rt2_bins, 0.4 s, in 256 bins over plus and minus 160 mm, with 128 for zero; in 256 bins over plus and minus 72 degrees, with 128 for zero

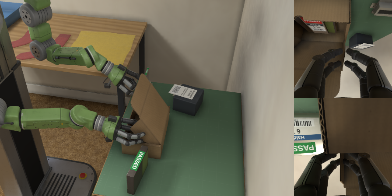R 547 -109 108, 99 -1 -16, 2 100 2, 0, tips 19 -11 146, 18 2 145, -18 5 145, -18 -8 147. L 495 108 157, 85 1 -53, -3 100 -3, 7, tips 19 15 145, 18 -8 145, -18 -11 144, -18 12 145. Base. Camera 734 -949 978, -15 77 -63, 98 20 1

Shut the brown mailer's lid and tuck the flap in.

0 128 128 128 128 128 128 255 128 128 128 129 128 128 129 129 129 128 128 128 105 117 148 102 138 146 140 128 147 130 128 104 130 128 107 130 128 148 129 128 128 128
